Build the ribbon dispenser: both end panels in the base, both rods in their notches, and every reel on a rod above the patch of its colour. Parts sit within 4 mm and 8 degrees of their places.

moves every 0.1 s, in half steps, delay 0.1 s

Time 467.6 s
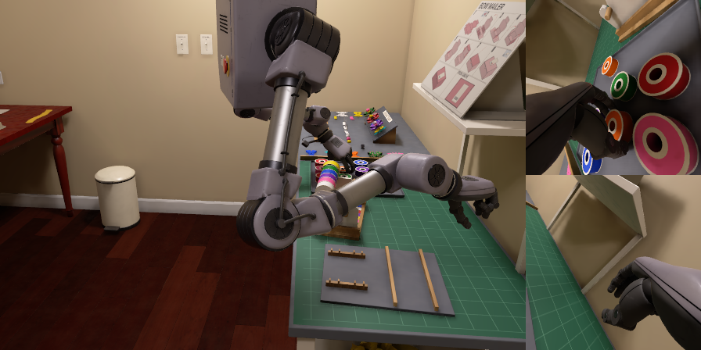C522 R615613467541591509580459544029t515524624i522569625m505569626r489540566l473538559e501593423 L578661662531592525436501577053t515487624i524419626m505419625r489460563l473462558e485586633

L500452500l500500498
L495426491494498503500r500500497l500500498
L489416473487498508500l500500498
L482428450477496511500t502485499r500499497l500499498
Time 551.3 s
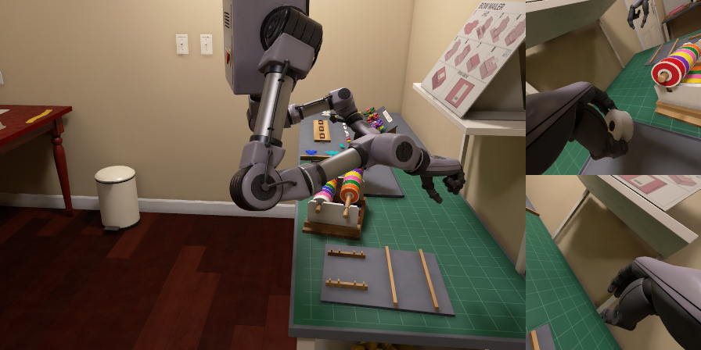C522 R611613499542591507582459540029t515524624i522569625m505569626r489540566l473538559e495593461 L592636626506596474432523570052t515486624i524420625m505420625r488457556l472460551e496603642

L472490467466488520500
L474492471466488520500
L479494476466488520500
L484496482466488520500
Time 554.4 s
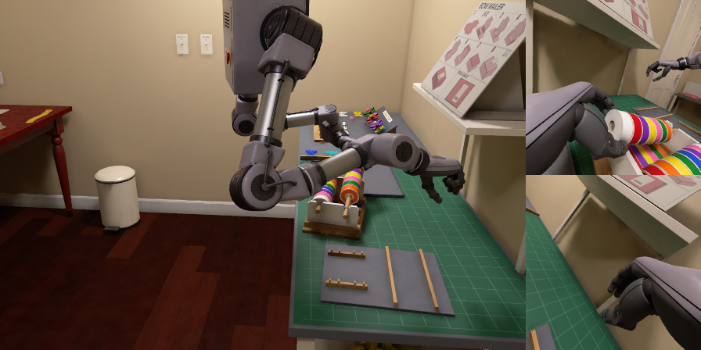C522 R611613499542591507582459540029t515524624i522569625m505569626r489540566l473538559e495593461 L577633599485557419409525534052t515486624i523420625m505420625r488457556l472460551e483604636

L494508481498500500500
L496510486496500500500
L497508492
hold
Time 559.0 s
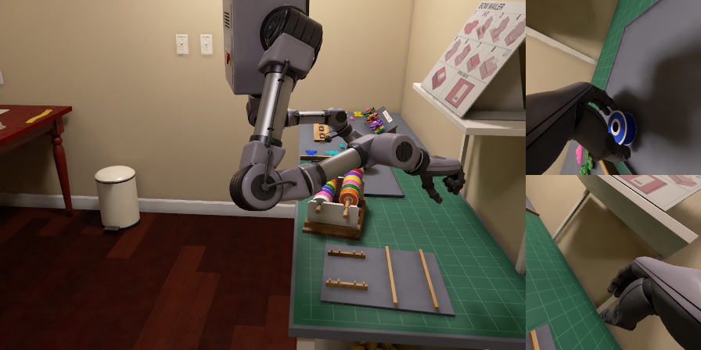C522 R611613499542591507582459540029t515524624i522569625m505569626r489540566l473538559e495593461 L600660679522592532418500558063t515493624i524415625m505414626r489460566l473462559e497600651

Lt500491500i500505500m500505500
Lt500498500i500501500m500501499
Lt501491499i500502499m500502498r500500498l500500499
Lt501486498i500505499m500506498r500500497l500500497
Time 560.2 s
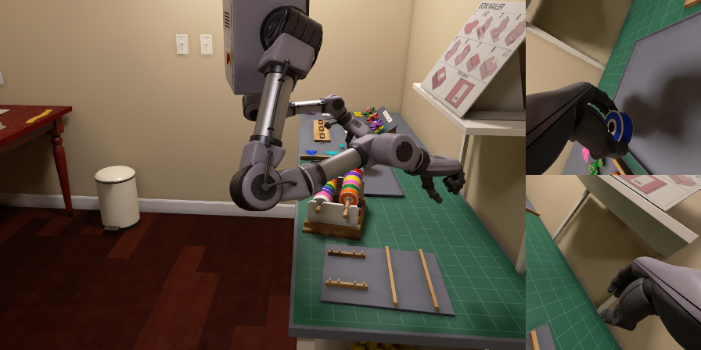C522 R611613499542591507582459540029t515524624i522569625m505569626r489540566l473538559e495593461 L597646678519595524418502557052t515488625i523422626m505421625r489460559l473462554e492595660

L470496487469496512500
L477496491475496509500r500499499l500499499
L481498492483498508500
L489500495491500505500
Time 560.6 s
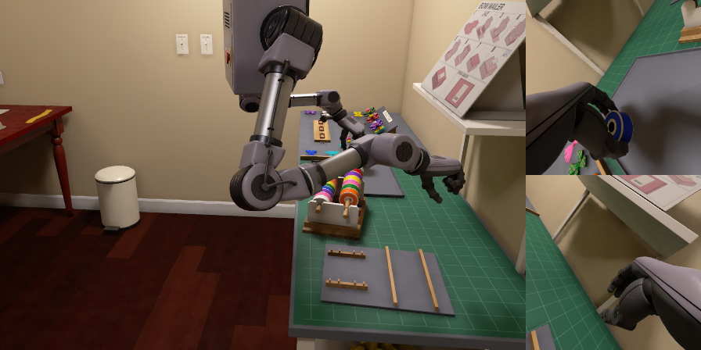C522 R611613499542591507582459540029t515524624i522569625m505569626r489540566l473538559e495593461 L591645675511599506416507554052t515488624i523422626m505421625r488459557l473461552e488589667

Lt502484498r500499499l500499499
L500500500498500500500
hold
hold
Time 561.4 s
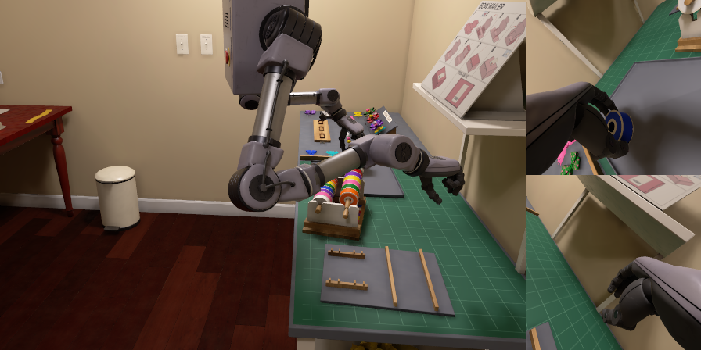C522 R610613496542591507583459538029t515525624i522569625m505569626r489540566l473538559e494593460 L590644672508600499416507554052t515488624i523421626m505421625r488457555l472460551e488588668

B473458457
B469451450
B467449447
B469452450
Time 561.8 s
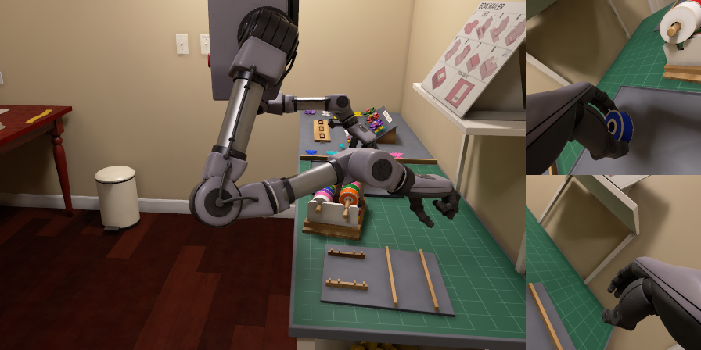C522 R592613462542591501587459528029t515524624i522569625m505569626r489540566l473538559e476593444 L595645639508600498424507564052t515488624i523421626m505421625r488457555l472460551e493588651

B473458457
B480468467
B488480479
hold
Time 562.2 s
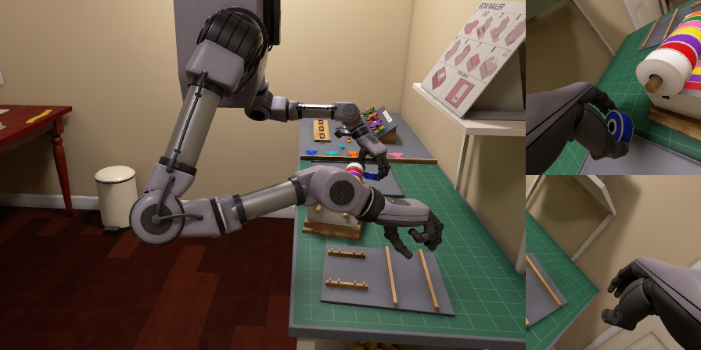C522 R574613436542591497589459518029t515524624i522569625m505569626r489540566l473538559e453592428 L595645611508600497431507572052t515488624i523421626m505421625r488457555l472460551e497588631

hold
hold
hold
hold
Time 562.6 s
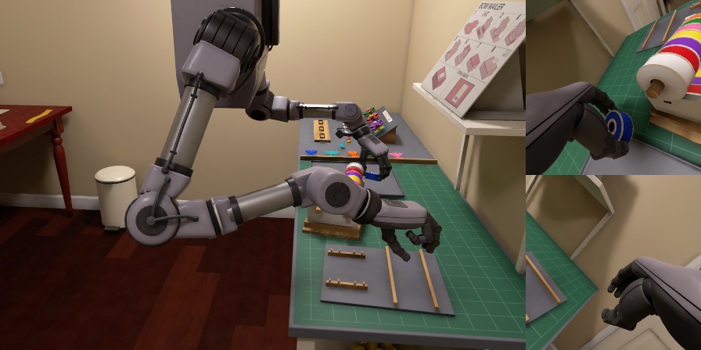C522 R572613434542591496590459517029t515524624i522569625m505569626r489540566l473538559e450593427 L596645609508600497432507573052t515488624i523421626m505421625r488457555l472460551e497588630

hold
hold
L496494502490498503500
L490490503481494508500t500485498m500507499
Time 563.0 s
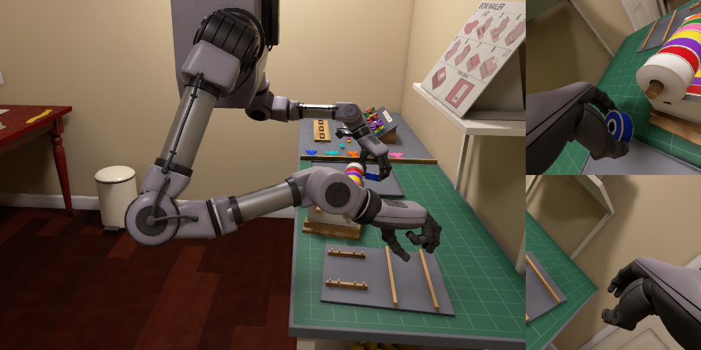C522 R572613434542591496590459517029t515524624i522569625m505569626r489540566l473538559e451593427 L596645609508600497432507573052t515488624i523421626m505421625r488457555l472460551e497588630

L485486510471492513500
L483484510466490516500
L483482510464488516500
L481482508464488516500
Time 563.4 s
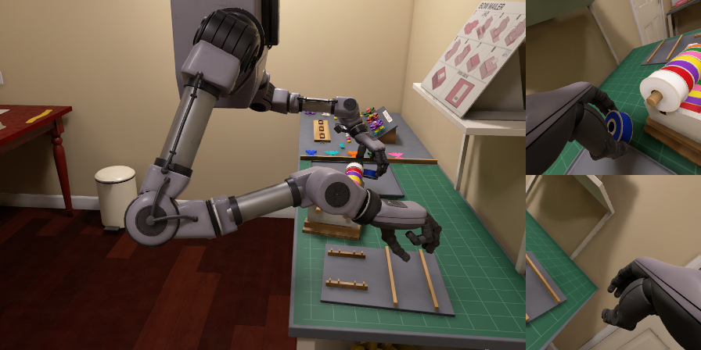C522 R572613434542591496590459517029t515524624i522569625m505569626r489540566l473538559e450593427 L593642609501598480428515568052t514488624i523421626m505420626r488457555l472460551e497582636

L481484508464490516500
L481484508464490516500
L483484508464490516500
L481486508464490516500
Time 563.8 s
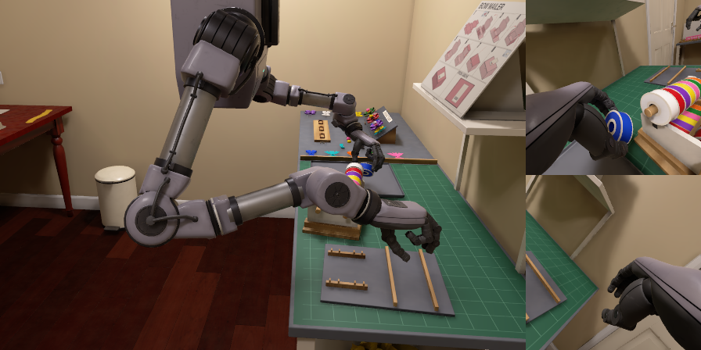C522 R572613434542591496590459517029t515524624i522569625m505569626r489540566l473538559e450593427 L588638610492588452420522555052t514487624i523421626m505420626r488457555l472460551e498575642

L481486506464488516500
L481486506464488516500t502485498
L479486506464490516500
L481486506465490514500
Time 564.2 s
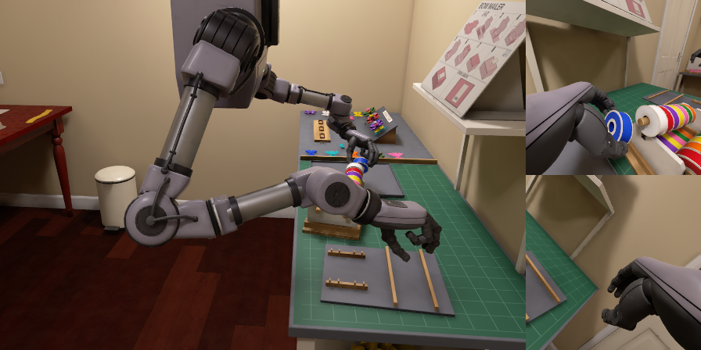C522 R572613434542591496590459517029t515524624i522569625m505569626r489540566l473538559e450593427 L584634610487571431413526542052t514487624i523421626m505420626r488457555l472460551e499572644

L485490506471492511500
L488494503481494508500
L494496501489498505500
hold
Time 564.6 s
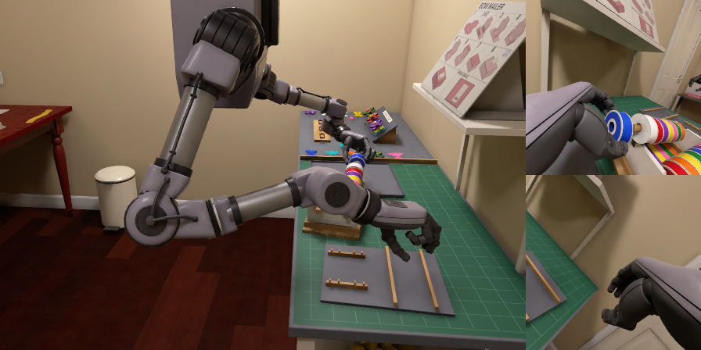C522 R572613434542591496590459517029t515524624i522569625m505569626r489540566l473538559e450593427 L581632611487557419409526533052t515487624i523421626m505420626r488457555l472460551e498573644

hold
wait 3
L500500502
hold
L500500502
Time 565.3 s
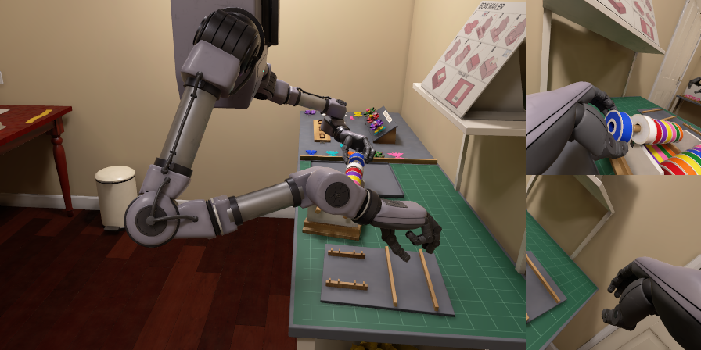C522 R572613434542591496590459517029t515524624i522569625m505569626r489540566l473538559e450593427 L581632611486555418409526533052t515487624i523421626m505420626r488457555l472460551e499573644

hold
Lt503485499
hold
L497502490
L493506471498498500500
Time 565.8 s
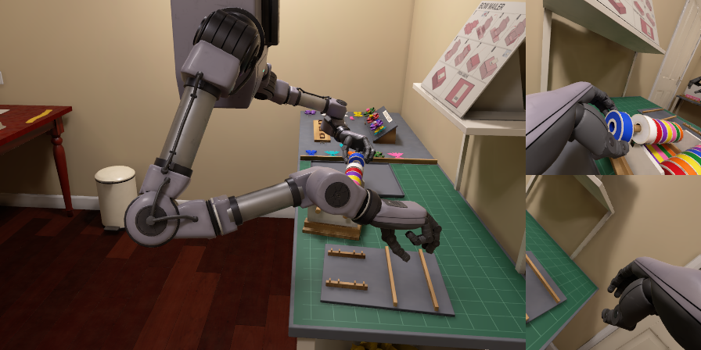C522 R572613434542591496590459517029t515524624i522569625m505569626r489540566l473538559e450593427 L581632611486555418409526533052t516488625i523421626m505421626r488457555l472460551e499573644

L489508459
L490506463
L491506471498500502500t500485498
L493506473
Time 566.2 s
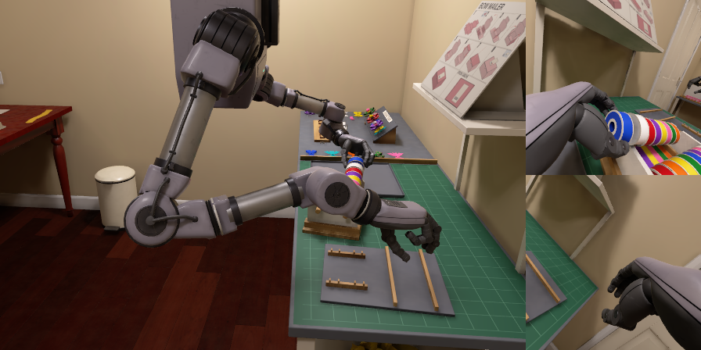C522 R572613433542591496590459517029t515524624i522569625m505569626r489540566l473538559e450593427 L579633604487555417409526532052t516488625i523421626m505421626r488457555l472460551e496574643

L493502473502500500500
L493492475506500497500
L494490479
L493496477
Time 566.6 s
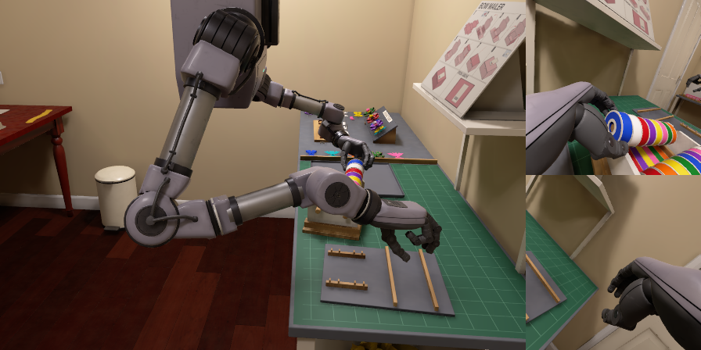C522 R572613434542591496590459517029t515524624i522569625m505569626r489540566l473538559e450593427 L577633599487556418409525532052t515488625i523421626m505421626r488457555l472460551e493574643

L493504477
L494510481498500500500
L497510488496500500500
hold
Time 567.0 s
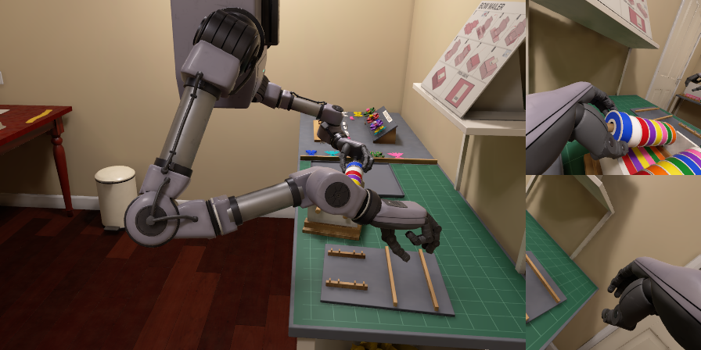C522 R572613434542591496590459517029t515524624i522569625m505569626r489540566l473538559e450593427 L576634595487556418409525532052t515488625i523422626m505421626r488457555l472460551e491575643

hold
L500500500
hold
Lt501492499i500504499m500504499
Lt501500500i500501500m500501500
Lt500501500i500499500m500499500
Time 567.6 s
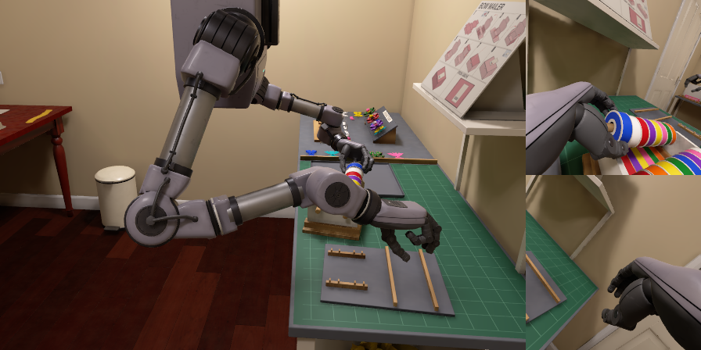C522 R572613434542591496590459517029t515524624i522569625m505569626r489540566l473538559e450593427 L576634594487555417409526532052t515488624i523422625m505421626r488457555l472460551e491576642

L500500500
Li500498500m500498500
Lt500501500i500498500
Lt500504500i501495500m500495500r500500501
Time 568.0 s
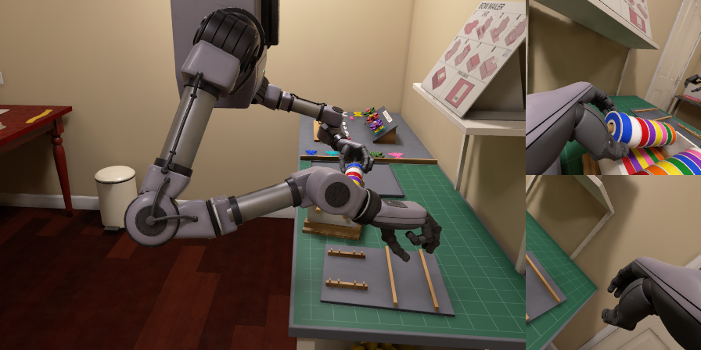C522 R572613434542591496590459517029t515524624i522569625m505569626r489540566l473538559e450593427 L576634594487555417409526532055t515490624i523420625m505419626r488457555l472460551e491576642

Lt500505500i501494500m500495500r500502505l500501504
Lt500503500r500501505l501503505
Lt501500500r500501505l501502506
L500500500506500499500t500501500i500497500m500497500r500501505l500501504
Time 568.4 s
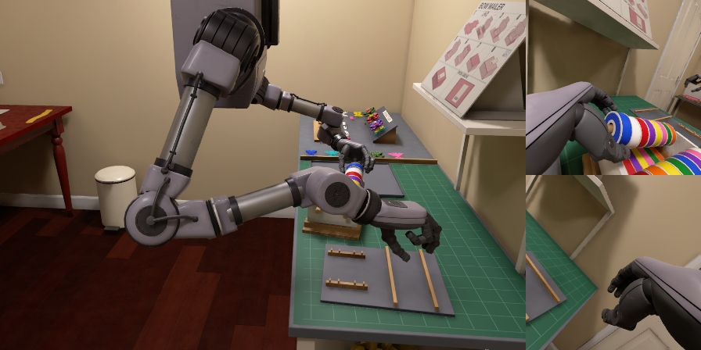C522 R572613434542591496590459517029t515524624i522569625m505569626r489540566l473538559e450593427 L576634594487555417409526532064t515494624i524415626m505415626r488458558l472461553e491576642

L500500498514498500500t500501500r500501505l500500503
L498500496524496499500r500501504l500500502
L497498494532494498500
L497498492538494498500
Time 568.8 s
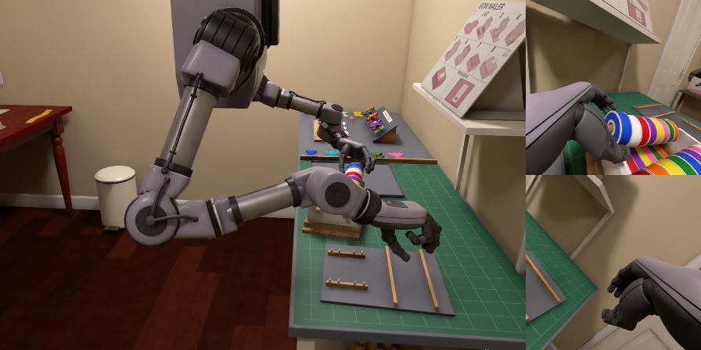C522 R572613434542591496590459517029t515524624i522569625m505569626r489540566l473538559e450593427 L576634594487560421408523533068t515495624i524412626m505412626r489460565l473462558e490573644

L497498490538494498500
L497498488538494498500
L499496488536494498500
L499496488536494496500
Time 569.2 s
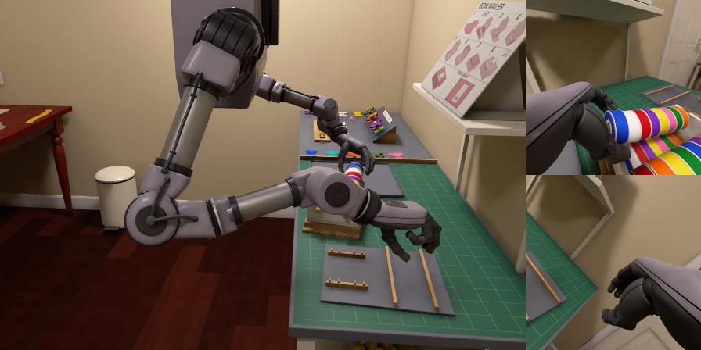C522 R572613434542591496590459517029t515524624i522569625m505569626r489540566l473538559e450593427 L575635593491581442407515534069t515495625i524412626m505411626r489460566l473462559e484568647

L499498490538492496500
L499500490540492495500
L499502490540492497500
L499502492540494497500
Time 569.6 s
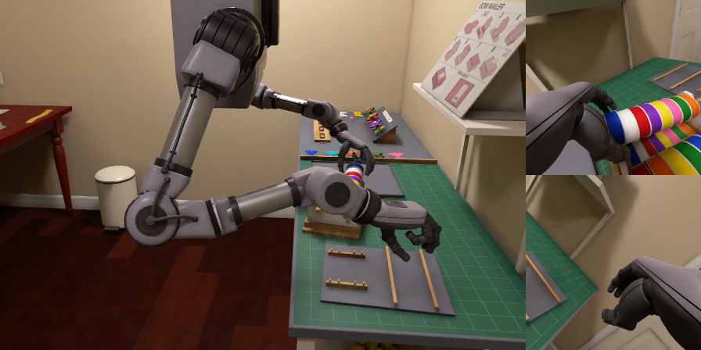C522 R572613434542591496590459517029t515524624i522569625m505569626r489540566l473538559e450593427 L575635592496593464406508533069t515495625i524412626m505411626r489460566l473462559e477577639

L499502492538494498500
L499500492534494498500
L499500494526496499500
L500502498518498498500t500497500i500503500m500503500
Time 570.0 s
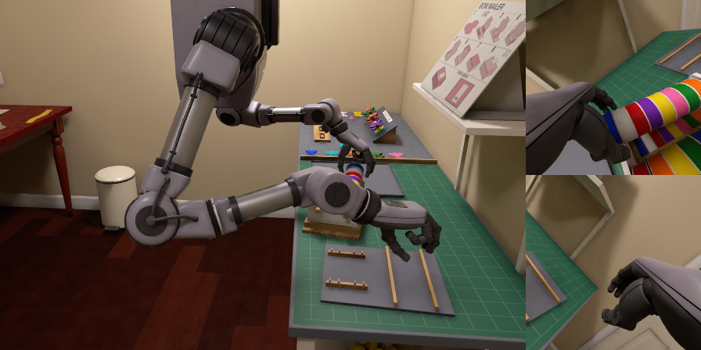C522 R572613434542591496590459517029t515524624i522569625m505569626r489540566l473538559e450593427 L575635591498599489404502529069t515495625i524412626m505411626r489460566l473462559e473592620

L500504500t500493500i499506500m500507500
Lt500490500i499509500m500510500
Lt500489500i499510500m500511500
Lt500498500i500501500m500501499
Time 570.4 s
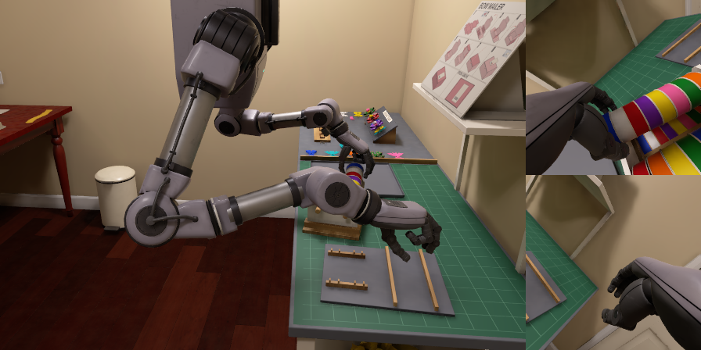C522 R572613433542591496590459517029t515524624i522569625m505569626r489540566l473538559e450593427 L575636590499600496404500528056t515489625i524417626m505418626r489460566l473462559e472596612

Lt501494500i500501500m500502499r500500498l500500499
Lt501489499i500503500m500504499r500500497l500500497
Lm500505499r500500497
Lt501488498i500506499m500507498r500500497l500500498
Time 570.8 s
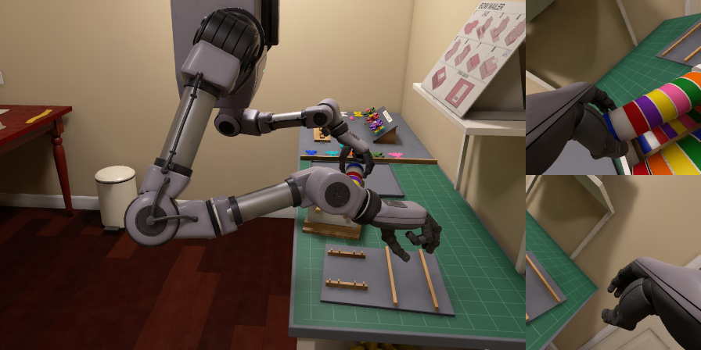C522 R572613434542591496590459517029t515524624i522569625m505569626r489540566l473538559e450593427 L575636590499600496404500528054t515487625i524419626m505419625r489460564l473462558e472596612

L499498494t500490499m500507499r500500497l500500498
L496496484502500500500r500500497l500500498
L493498475m500506499r500500497l500500498
L492504469t501490499i500504500r500499497l500499498
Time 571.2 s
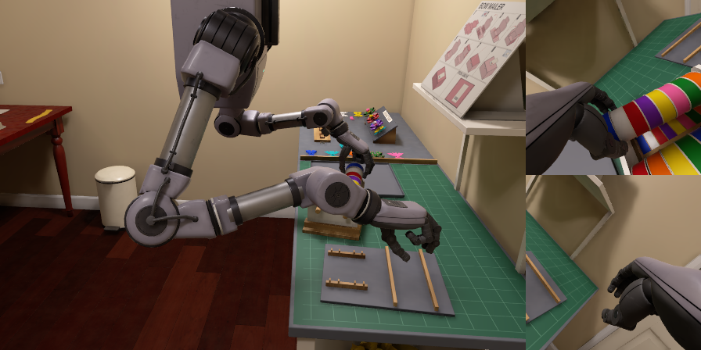C522 R572613434542591496590459517029t515524624i522569625m505569626r489540566l473538559e450593427 L574635589499600497404500529053t514487624i524420625m505419625r489460561l473462555e472597610

L494512479496500502500r500499497l500499498
L497522494489500505500t501491499l500499498
L501528506483500506500m500505499r500499498l500499498
L503528510482500504500
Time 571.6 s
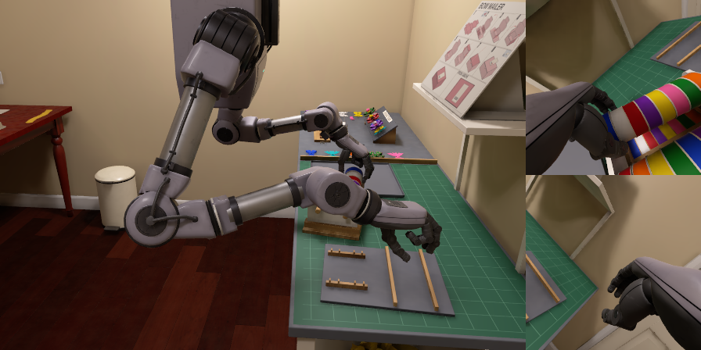C522 R572613433542591496590459517029t515524624i522569625m505569626r489540566l473538559e450593427 L573638585498600494404500529053t514487624i524419625m505419625r488459557l473461553e471600604

L503524506484500504500r500498499l500499499
L503520506486500504500
L503514506490500503500
hold
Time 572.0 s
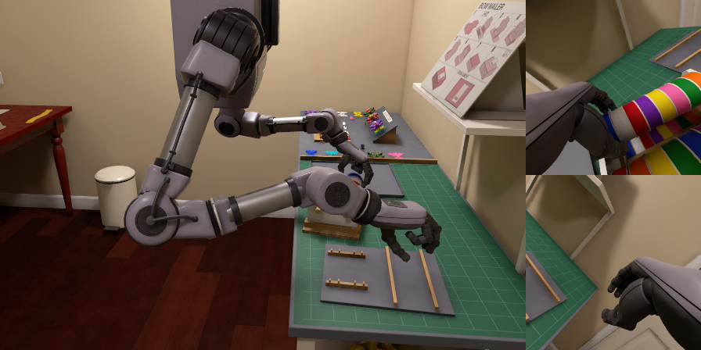C522 R572613433542591496590459517029t515524624i522569625m505569626r489540566l473538559e450593427 L574643586495598483404500529053t515487624i524419625m505419625r488457556l472460551e473596612

hold
hold
L498502500
Lt501493500i500503500m500504500
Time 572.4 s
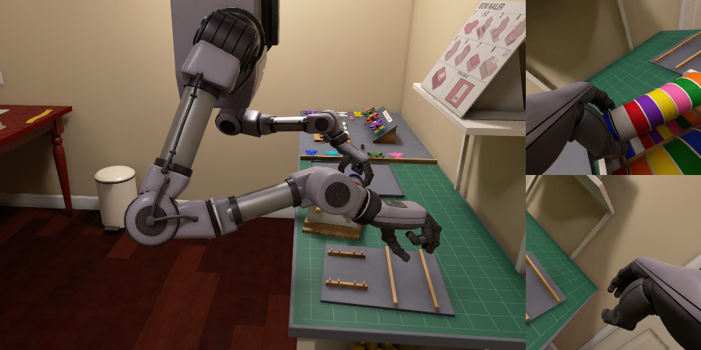C522 R572613434542591496590459517029t515524624i522569625m505569626r489540566l473538559e450593427 L574644586494598481404500529053t515487624i524420625m505419625r488457556l472460551e473596614

Lt500498500i500501500m500501500
Lt500501500i500499500m500500499
Lm500499500
Lt500501500i500499500
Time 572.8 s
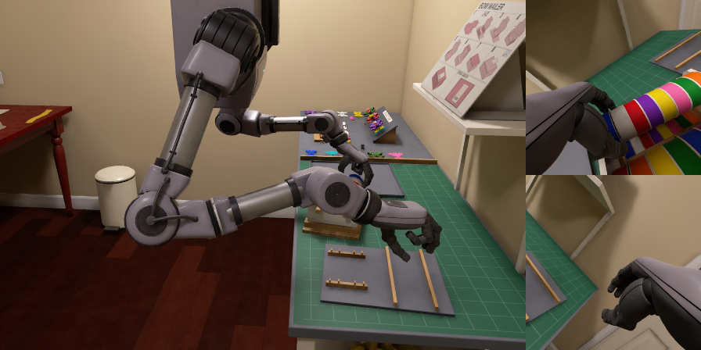C522 R572613434542591496590459517029t515524624i522569625m505569626r489540566l473538559e450593427 L574644586494598481404500529055t515488624i524419625m505418626r488457556l472460551e473596614

Lt500501500i500499500m500499500
Lt500503500i500497500m500497500
hold
Lr500501503l500501502
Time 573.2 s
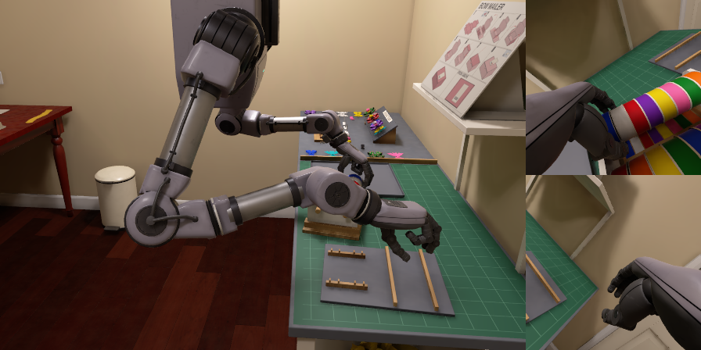C522 R572613434542591496590459517029t515524624i522569625m505569626r489540566l473538559e450593427 L573644586494598481404500529057t515489624i524418625m505417626r488457556l472460551e473596614

Lr500503506l500502505
L500496500i500499500m500499500r500503507l501502505
L502474504502500500500r500502506l500501505
L505448507t501498500i500502500m500502500r500500505l500500504
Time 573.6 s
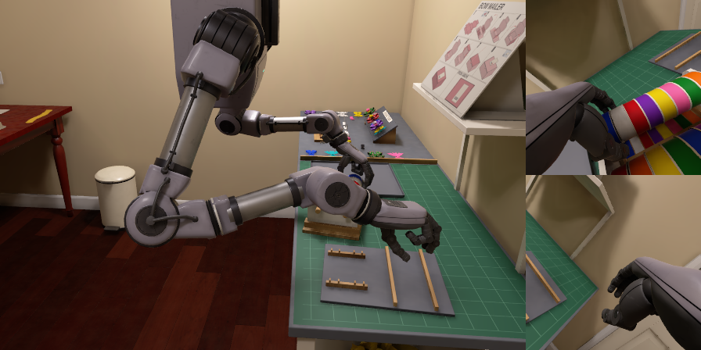C522 R572613434542591496590459517029t515524624i522569625m505569626r489540566l473538559e450593427 L573644586494598481404500529062t514492624i524415625m505415626r488459560l473462554e473596614

L514432513496502502500t501494500i499506500m500506500r500500503l500500503
L522432514489506507500t500491500i499509500m500509500
L524448515481510512500t500489500i499510500m500511500
L520470516476512517500t500489500i499510500m500511500
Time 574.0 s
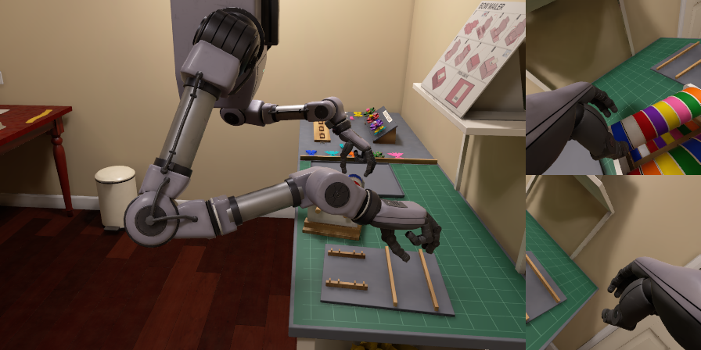C522 R572613434542591496590459517029t515524624i522569625m505569626r489540566l473538559e450593427 L576632588491597479405498530051t515486624i523421625m505420626r489460566l473462559e478589627

L512492519472512519500t500491500i500505500m500506500
L509504523470510520500t500497500i500505500m500505500
L507514529468506516500t500497500
L508520535465504512500t500498499i500503499m500504499
